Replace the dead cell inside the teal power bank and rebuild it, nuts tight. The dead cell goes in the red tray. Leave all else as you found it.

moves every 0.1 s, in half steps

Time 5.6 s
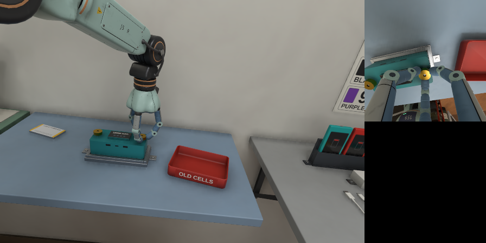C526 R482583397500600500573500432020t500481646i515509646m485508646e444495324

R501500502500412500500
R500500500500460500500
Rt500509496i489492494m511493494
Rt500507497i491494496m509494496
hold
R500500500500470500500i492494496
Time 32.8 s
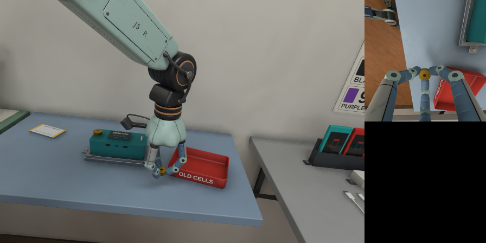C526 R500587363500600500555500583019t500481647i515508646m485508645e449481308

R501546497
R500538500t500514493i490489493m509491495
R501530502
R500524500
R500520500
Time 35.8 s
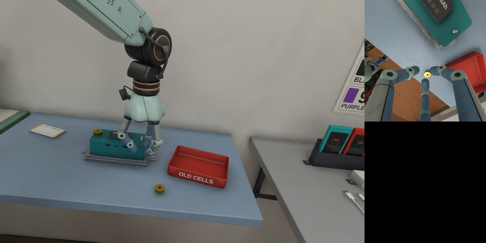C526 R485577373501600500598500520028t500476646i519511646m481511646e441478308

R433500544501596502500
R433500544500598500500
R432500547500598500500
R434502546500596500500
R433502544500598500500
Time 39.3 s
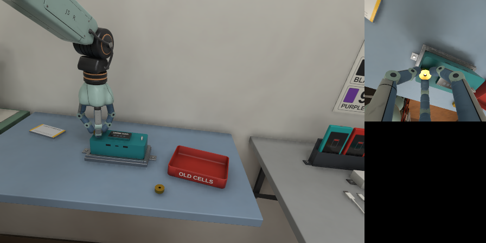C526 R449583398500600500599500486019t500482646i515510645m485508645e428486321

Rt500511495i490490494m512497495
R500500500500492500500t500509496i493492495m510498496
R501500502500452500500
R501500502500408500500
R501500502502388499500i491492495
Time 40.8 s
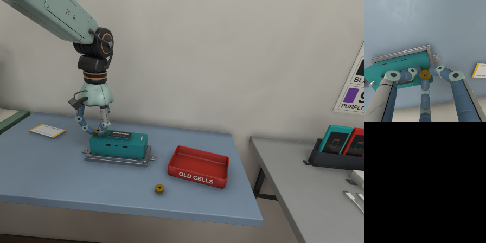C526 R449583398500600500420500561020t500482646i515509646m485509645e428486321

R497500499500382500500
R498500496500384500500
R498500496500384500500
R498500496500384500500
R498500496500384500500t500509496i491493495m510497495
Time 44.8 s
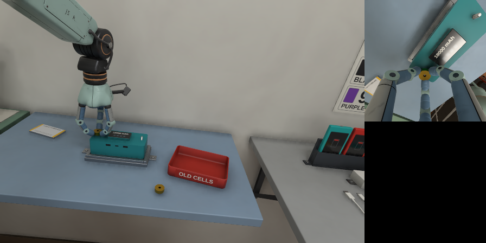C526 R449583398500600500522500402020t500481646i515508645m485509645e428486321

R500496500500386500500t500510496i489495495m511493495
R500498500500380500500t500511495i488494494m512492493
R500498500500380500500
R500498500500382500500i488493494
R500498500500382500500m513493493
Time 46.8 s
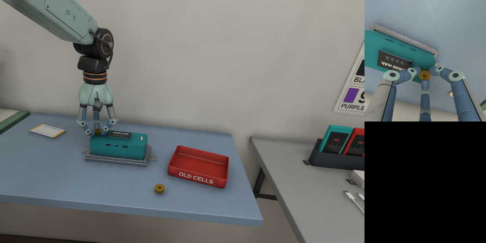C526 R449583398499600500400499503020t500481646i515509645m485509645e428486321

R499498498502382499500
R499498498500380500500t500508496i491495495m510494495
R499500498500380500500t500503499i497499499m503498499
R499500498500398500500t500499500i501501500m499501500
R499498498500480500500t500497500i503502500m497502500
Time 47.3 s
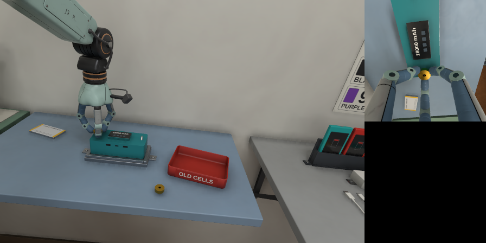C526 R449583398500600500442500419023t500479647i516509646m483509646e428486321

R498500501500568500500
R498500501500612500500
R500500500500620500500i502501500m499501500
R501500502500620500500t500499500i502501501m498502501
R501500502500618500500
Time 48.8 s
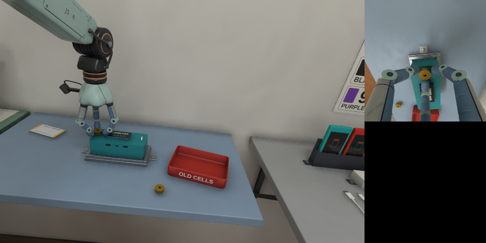C526 R449583398501600500567499574031t500477646i520512646m480512646e428486321

R502500499500620500500
R501500497500620500500
R501500497500618500500
R499500498500620500500
R500500500500620500500
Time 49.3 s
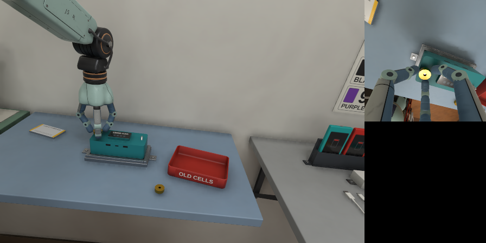C526 R449583398501600500598499482031t500477646i520512646m480512646e428486321

R499500498500618500500
R499500498500620500500
R499500498500620500500t500504500i496498500m504498500
R500500500500620500500
R498500501500612500500t500504500i496497500m504498500
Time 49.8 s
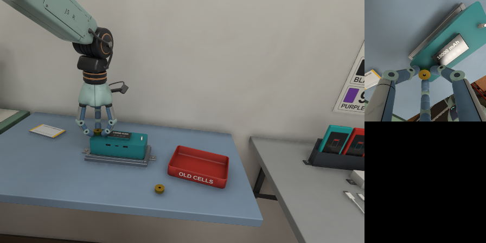C526 R449583398500600500528500404026t500478647i518511647m482510647e428486321

R500500500500570500500t500501500
R499500498t500504499i496497498m504497498
R499500498500504500500t500507497i490495495m509495495
Rt500506497i493497496m507496496
Rt500507497i492496496m507496497
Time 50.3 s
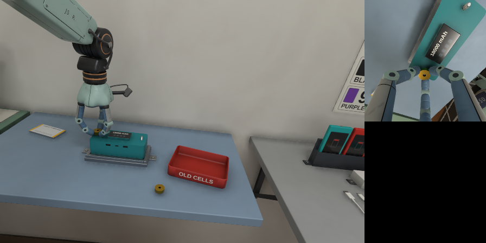C526 R449583398500600500496500400020t500480646i515509646m485509645e428486321

R500500500500490500500t500508497i492496496m507496497
R500498500500450500500
R500498500500406500500t500507497
R500500500500384500500m507495496
R502500499500380500500t500508496i491494495m509494495
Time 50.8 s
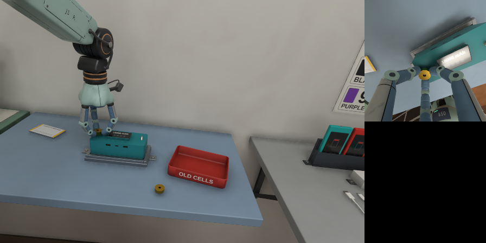C526 R449583398500600500562500421020t500480646i515509646m485509646e428486321

R500498500500380500500t500509495i490493494m510494494
R500498500500380500500t500511495i488492493m511493494
R500498500500380500500
R500498500501382502500
R498498501501382502500
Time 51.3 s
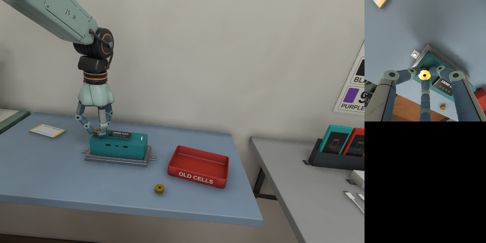C526 R449583398500600500598500521019t500481646i515509646m486509645e428486321

R498498501500380500500
R498498501500380500500
R498498501500380500500
R498498501500380500500
R497498499500380500500
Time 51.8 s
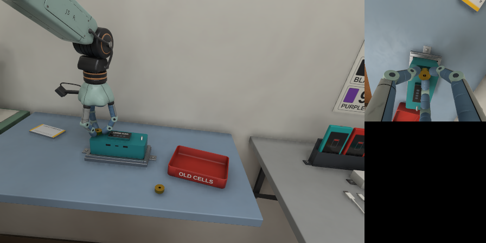C526 R449583398500600500524500597019t500481646i515509645m486509645e428486321

R499498498501382502500
R499498498501382502500
R499498498500382500500
R497498499500382500500i489491494
R499498498500380500500
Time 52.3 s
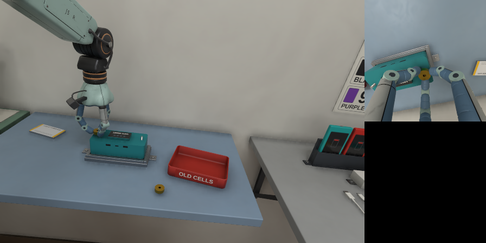C526 R449583398500600500423500564019t500481646i515509645m485508645e428486321

R499498498502380499500
R499498498502380499500
R499498498500380500500
R500498500500382500500
R500498500500380500500t500508496i492493495m508494495
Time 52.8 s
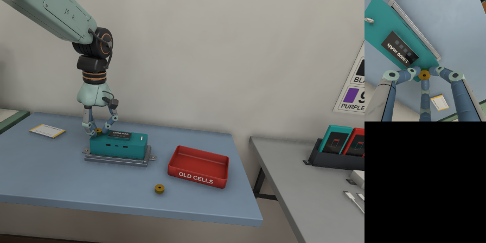C526 R449583398500600500409500459019t500481646i515509646m485508645e428486321

R501498497500382500500t500503499i497498499m503498499
R501498497500398500500t500499500i501501500m499501500
R500500500500480500500t500497500i503502500m497502500
R498500501500568500500
R498500501500610500500
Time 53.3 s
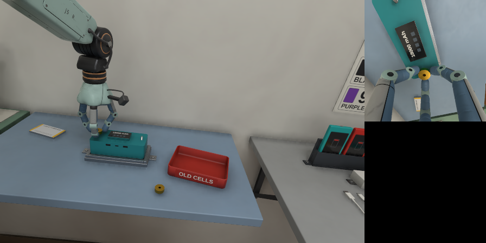C526 R449583398500600500417500444026t500477646i517510646m483510646e428486321

R500500500500620500500i502501500m498501500
R501500502500620500500i502501500
R501500502500620500500m498501501
R501500502500620500500i502501501m498501501
R501500502500618500500t500499501m498501501
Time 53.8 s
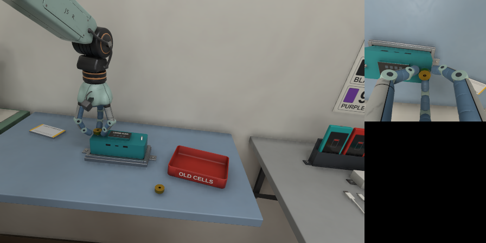C526 R449583398500600500408500540029t500477646i519512646m481511646e428486321

R501500502498618501500
R500500500498618501500
R500500500500620500500
R500500500500618500500
R503500501500620500500
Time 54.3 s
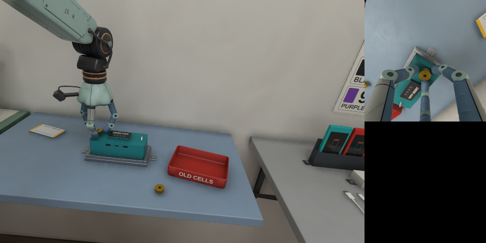C526 R449583398500600500496500600031t500476647i520512647m480512647e428486321

R503500501500618500500
R502500499500620500500
R502500499500620500500
R502500499500618500500
R501500497500618500500
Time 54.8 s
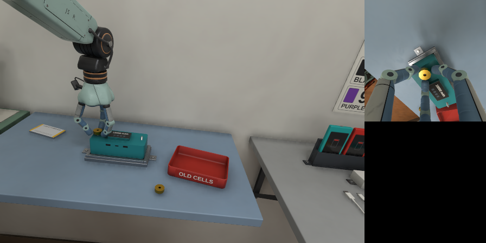C526 R449583398500600500588500548031t500476647i520512647m480512647e428486321

R499500498500620500500
R499500498500620500500
R499500498500620500500
R500500500500618500500
R500500500500618500500
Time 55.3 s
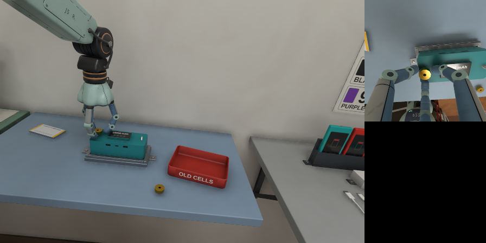C526 R449583398500600500574500433031t500476647i520512647m480512647e428486321

R499500498500618500500t500506500i496497500m504498500
R499500498500618500500
R497500499500612500500t500506500i496497500m504498500
R500500500500570500500t500502499i498499500
R500500500500526500500t500506497i494497497m505497497
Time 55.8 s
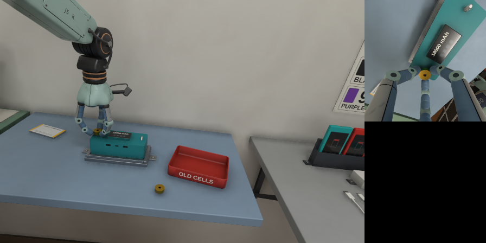C526 R449583398500600500497500400023t500480647i517510647m483510647e428485320

Rt500510495i489494494m510494494
Rt500509496m509494495
R500498500500492500500i491495495m508495496
R502498499500450500500
R502498499500406500500
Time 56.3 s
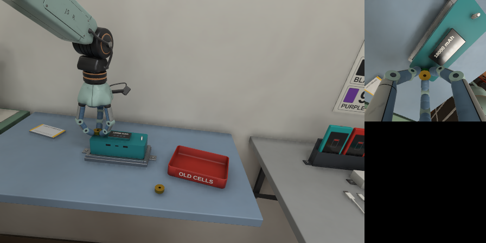C526 R449583398500600500522500402020t500481646i515510646m484508645e428486321

R502498499500384500500t500509496i492494496m509495496
R500498500500380500500t500510496i491492495m511495495
R500498500500380500500t500511495i489491494m512494494
R500498500500382500500t500512494i488491493m513493493
R500498500500380500500t500512495
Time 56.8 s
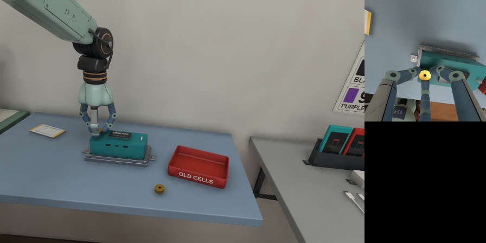C526 R449583398500600500597500477019t500482646i515509646m485509645e428486321

R501498502500382500500m512493494
R501498502500382500500
R500498500501380502500
R500498500501380502500
R498498501500382500500
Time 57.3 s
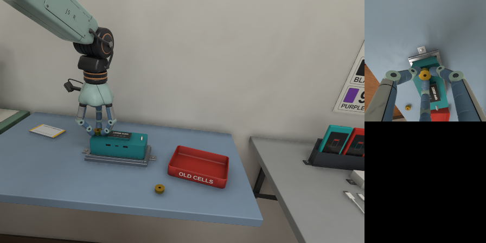C526 R449583398500600500564500577019t500482646i515509646m485509646e428486321

R498498501502380499500
R498498501500380500500
R498498501500380500500
R498498501500380500500i489490493
R497498499500382500500
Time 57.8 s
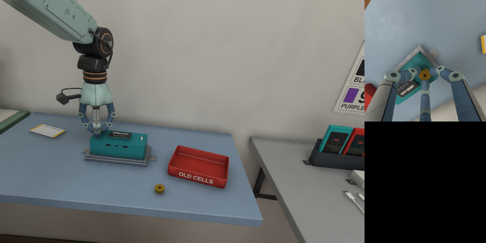C526 R449583398500600500459500591019t500482646i515509646m485509646e428486321

R497498499500380500500
R499498498500380500500
R499498498500380500500
R499498498500380500500
R499498498500382500500
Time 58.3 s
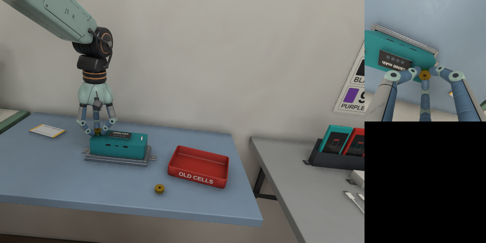C526 R449583398500600500401500514019t500482647i515509646m485509646e428486321

R499498498500380500500
R499498498500380500500t500509496i492492495m509494495
R501498497500380500500t500503499i497497499m503498499
R501498497501398502500t500499500i501501500m499501500
R499498498500480500500t500497500i503502500m497502500
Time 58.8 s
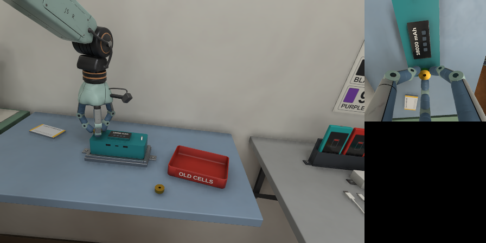C526 R449583398500600500442500419022t500480647i516510646m484509646e428486320

R500500500500568500500t500496500i504502500m497503500
R498500501500610500500
R498500501500620500500i501501500m499501500
R499500503500620500500i501501500m499500500
R501500502500620500500m498500500
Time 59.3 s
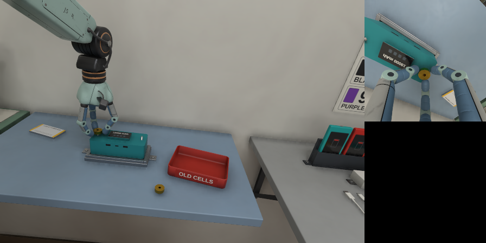C526 R449582398500600500400500508029t500476647i519512646m481511646e428485320

R501500502500618500500i502500500
R501500502500620500500
R501500502498620501500m499501501
R502500499498618501500
R502500499500620500500
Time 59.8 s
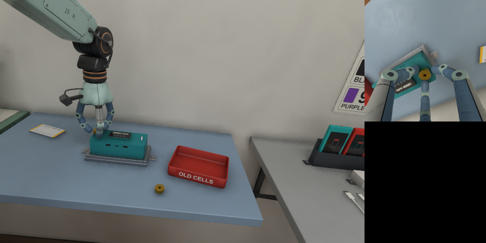C526 R449582398500600500463500593032t500476647i521511646m479512647e428486321

R500500500500620500500
R501500502500620500500
R503500501500618500500
R502500499500620500500
R501500497500620500500t500506500i497498501m505497500
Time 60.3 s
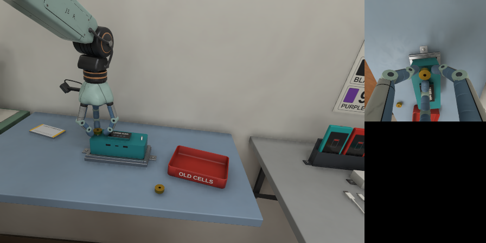C526 R449582398500600500568500573031t500476647i521511646m479512647e428486321

R502500499500618500500
R502500499500610500500t500506499i496498500m505497499
R500500500500570500500t500501499i495498499m504498499
R500500500500524500500t500505498i494498498m505497498
Rt500510496i489495495m510494495
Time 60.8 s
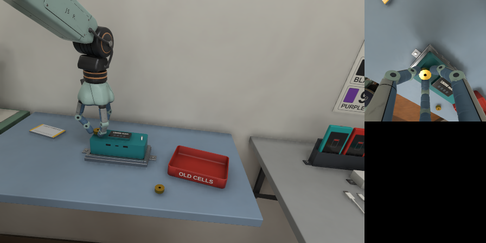C526 R449582398500600500598500518022t500481647i517509647m485509646e428486321

Rt500512495i487493493m512493493
R500500500500492500500t500509496i490494495m509494495
R500500500500452500500
R500498500500406500500
R500498500500384500500t500509496i490493495m509494495
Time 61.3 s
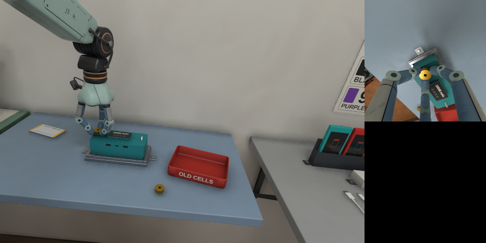C526 R449583398500600500586500551020t500482647i516510646m485509646e428486321

R500500500500380500500t500510496i489492494m511493494
R498500501500382500500t500511495i487491493m513493493
R498498501500382500500t500512494i487491492m513492492
R498498501501380502500
R498498501501380502500
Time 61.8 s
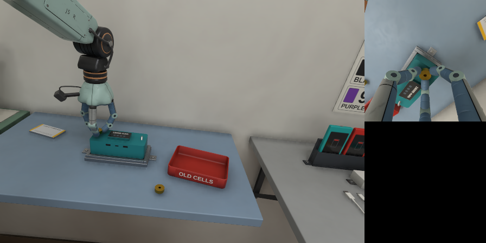C526 R449583398500600500480500598019t500482646i516509646m485508646e428486321

R497498499500380500500
R497498499502380499500
R497498499500380500500
R499498498500380500500
R499498498500380500500
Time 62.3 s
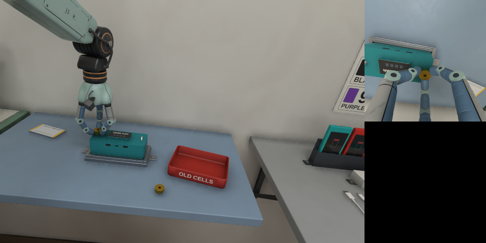C526 R449583398500600500403500525019t500482646i515509646m485508646e428486321

R498498496500382500500t500512495m514493493
R498498496500382500500i489491494
R499500498500380500500
R501500497500380500500
R501500497500388500500
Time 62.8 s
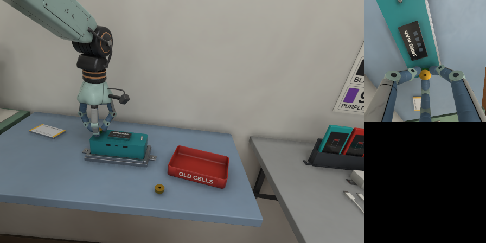C526 R449582398500600500435500424019t500482647i516508646m486509645e428486321

R501500497500430500500
R501500497500476500500
R501500497500496500500
hold
hold
R501496497
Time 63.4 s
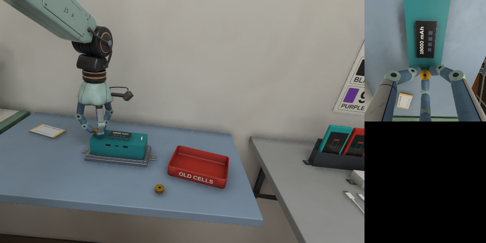C526 R449582398500600500452500412019t500482647i517508646m486509645e428485320

R501494497i487492493m511492494
R500492500
R500490500
R499490498t500511495i490493494m509493495
R502490499t500509496i492495496m507494496
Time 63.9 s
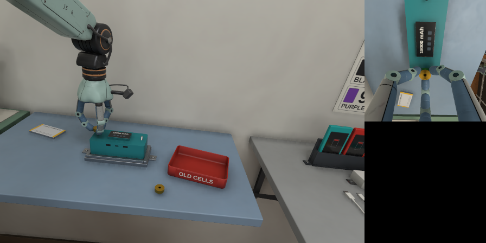C526 R449580397500600500452500412019t500482647i516508646m486508645e428485320

hold
hold
hold
R492496493500518500500
R484492486500538500500
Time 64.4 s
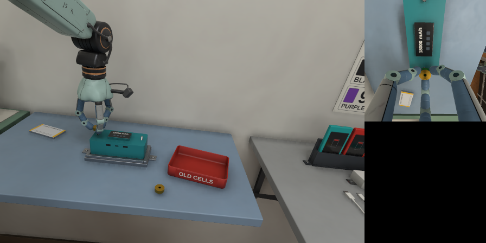C526 R449580397500600500450500413020t500482647i517509646m486508645e428484319

R473492476500560500500
R466496470500580500500t500510496i491494495m508493496
R462498466500592500500t500511495i489493494m509492495
R461498464498596501500t500512494i488492493m511491494
R458500463498598501500t500513494i487491493m512491493
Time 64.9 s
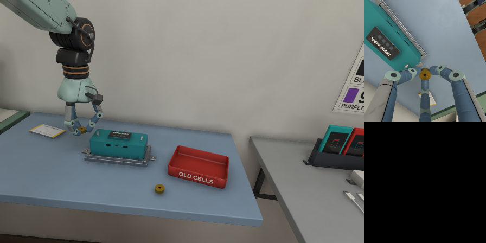C526 R441578390500600500407500464020t500482647i516509646m485508646e423477312

R458506463500598500500i488491493
R461526464500594500500
R465548469498586501500
R479556482498552501500
R493554495500520500500
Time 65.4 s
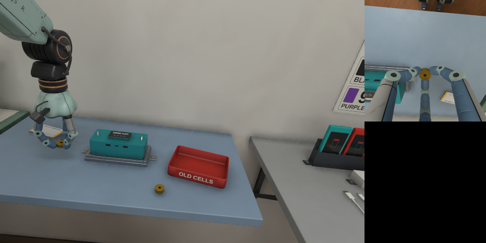C526 R430587381500600500411500546019t500482647i516509646m485508646e420475310

R499546498t500511495i490493495m510492494
R500538500t500509496i493494496m508494496
R500530500
R500524500
R502520499i492494496
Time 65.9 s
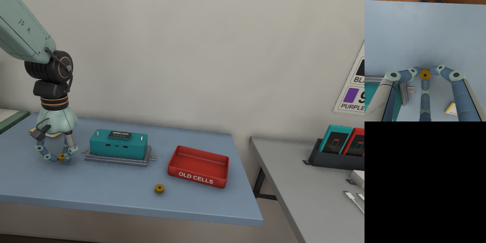C526 R430597381500600500412500548020t500482647i517509646m485508646e420479314

R500516500
R500510500
R500504500t500507497i494495497m506495497
Rt500502499i498498499m502498499
Rt500499500i501501500m499501500
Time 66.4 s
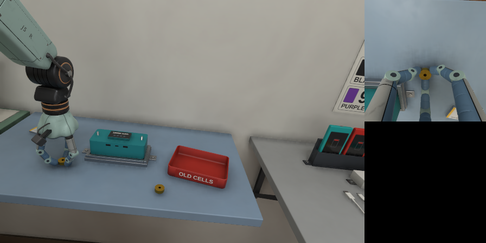C526 R430600381500600500412500548021t500481647i517509646m485509646e420480316

R500498500t500497500i503502500m497502500
Rt500495500i504503500m496503500
Rt500493500i505503500m494503500
Rt500495500i503502501
Rt500498500
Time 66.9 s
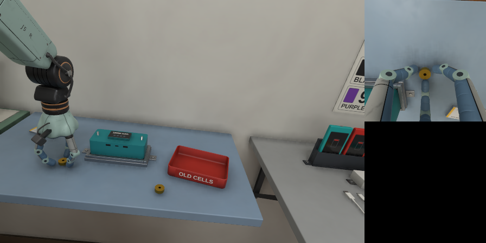C526 R430599381500600500412500548035t500474647i522512647m479512646e420480315

R500496500
R500492500
R500488500
R500482500t500494500i505503500m495503501
R500468500t500483500i515509500m484509501
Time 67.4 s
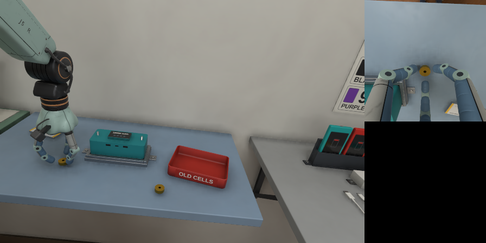C526 R430596381500600500412500548041t500471647i525514647m476514646e420478314

R500454500t500472500i525515500m475515501
R500438500t500468500i528517500m471517500
R504428503500504500500m479512499
R520430512500516500500
R536444522498530501500
